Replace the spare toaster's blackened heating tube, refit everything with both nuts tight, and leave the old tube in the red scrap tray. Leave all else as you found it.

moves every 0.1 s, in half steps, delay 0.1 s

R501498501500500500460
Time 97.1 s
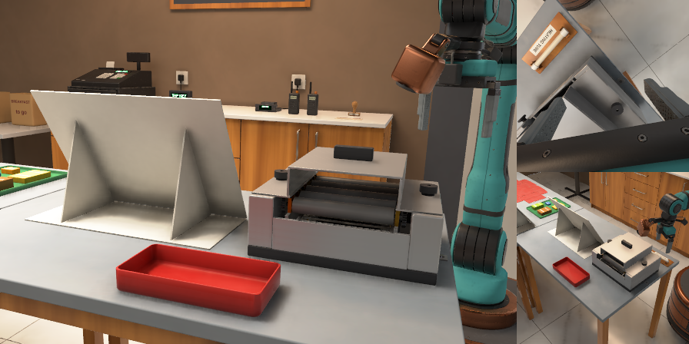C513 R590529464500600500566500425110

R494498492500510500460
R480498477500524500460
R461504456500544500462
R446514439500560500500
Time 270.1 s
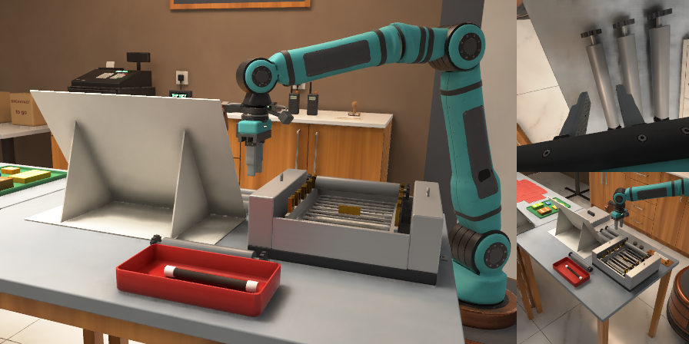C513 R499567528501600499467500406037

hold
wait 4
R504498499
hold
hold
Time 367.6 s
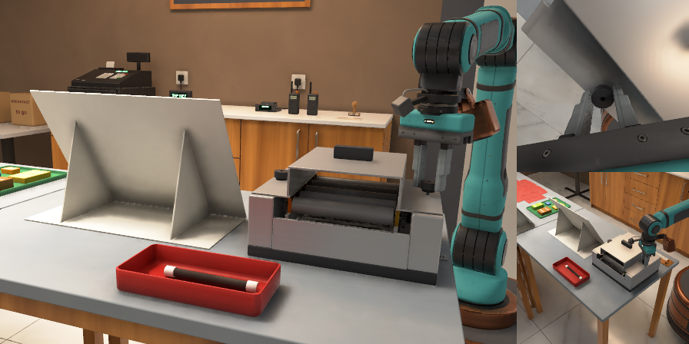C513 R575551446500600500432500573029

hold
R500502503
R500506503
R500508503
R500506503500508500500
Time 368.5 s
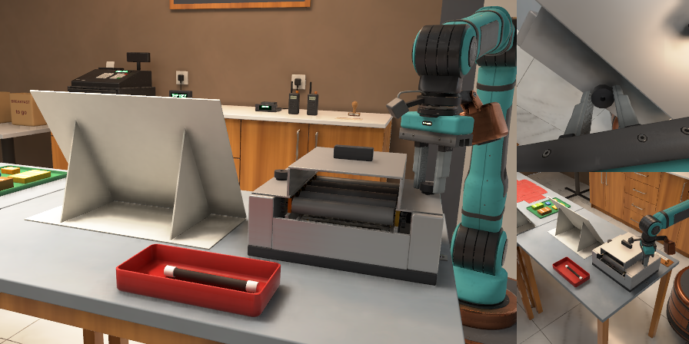C513 R575552446500600500450500587029

R499504504500626500500
R499502504500628500500
R500502504500626500500
R499502504500628502500
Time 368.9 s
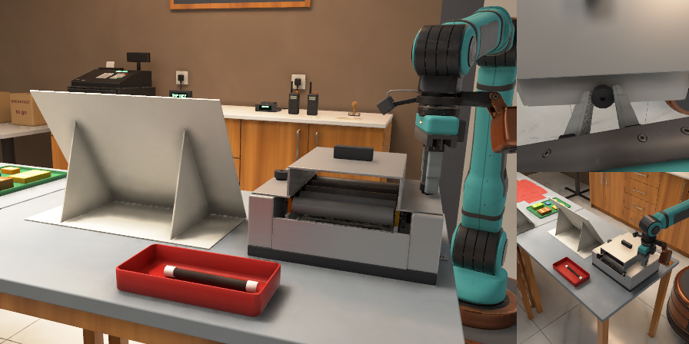C513 R575552446500600500525500597029

R500502504500626500500
R499502506500628500500
R500502506500626500500
R499502506502626501500
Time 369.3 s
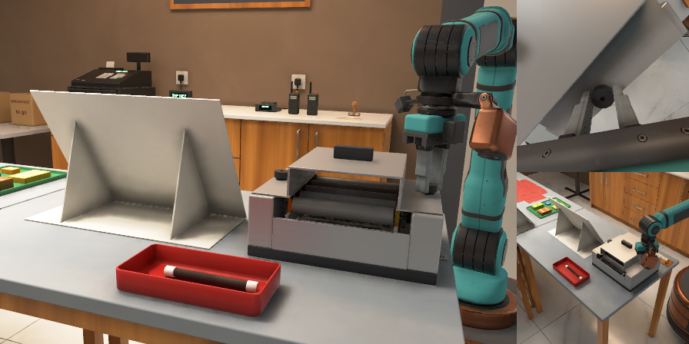C513 R575552446500600500586500551029

R500502506502626501500
R499502506502628500500
R500502506500628500500
R501502506500626500500
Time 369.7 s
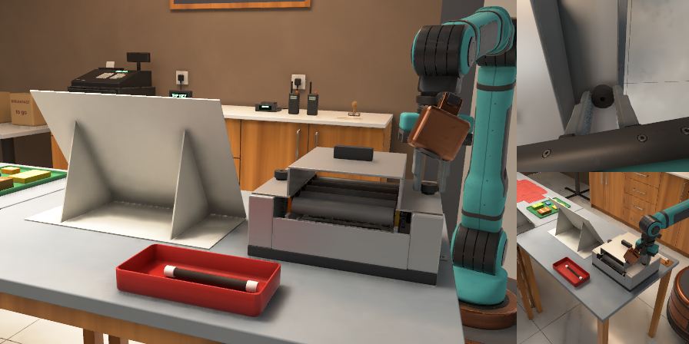C513 R575552446500600500597500476029

R501502506502626499500
R502502506502626499500
R500500506501628499500
R501500505501628498500
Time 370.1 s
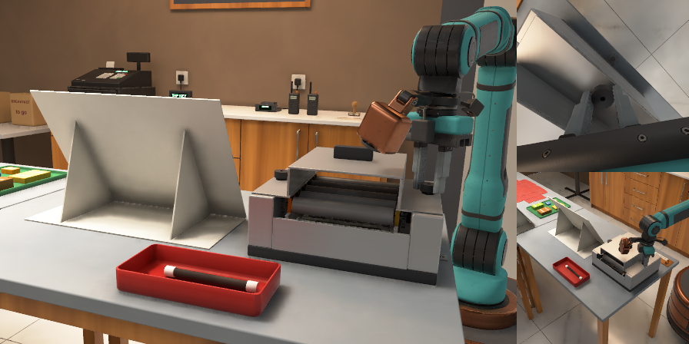C513 R575552446500600499552500415029

R501500504501628498500
R501500504500626500500
R500500504500626500500
R501500504500626500500
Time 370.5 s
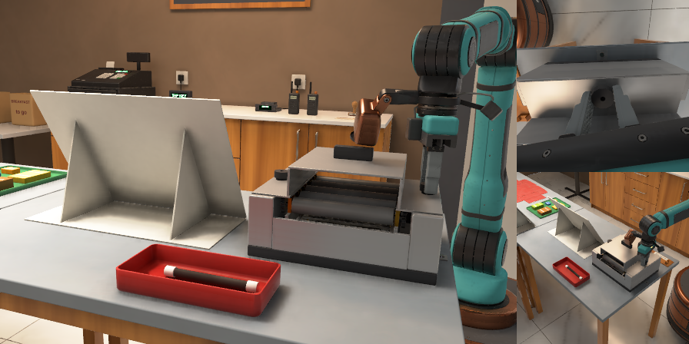C513 R575552446500600500476500403029

R500500504500626500500
R501500504500626500500
R502500504500628500500
R500500504500628500500
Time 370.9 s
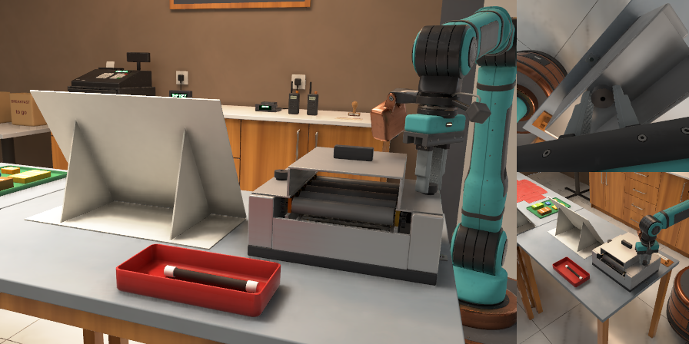C513 R575552446500600500415500447029

R500500504500628500500
R501500504500620500500
R500500504500582500500
R501500504500540500510
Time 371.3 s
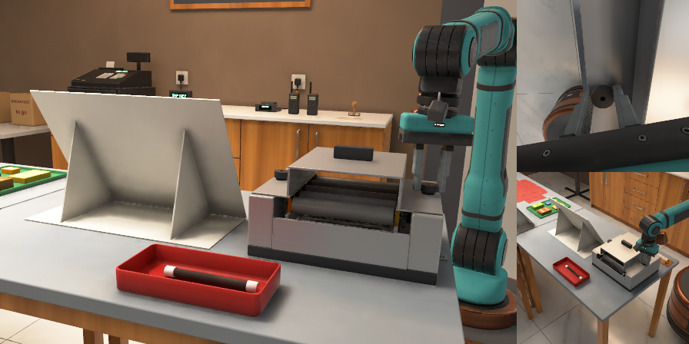C513 R575552446500600500403500523029

hold
R500500504500502500500
hold
hold
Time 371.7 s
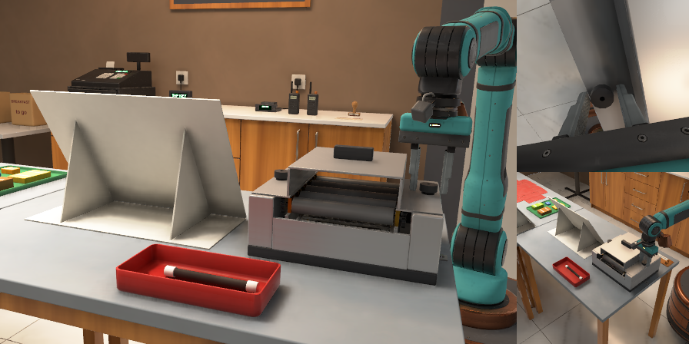C513 R575553446500600500408500539039

hold
R501496502500454500500
R501496502500408500500
R501496502500372500500
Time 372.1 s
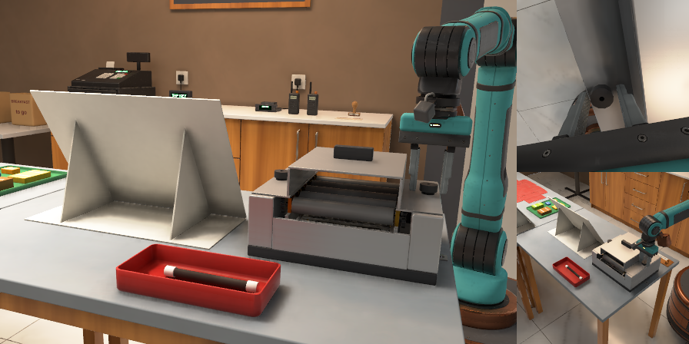C513 R575553446500600500404500527039

R500498502500366500500
R502498502500366500500
R501498502500366500500
R502498501500366500500
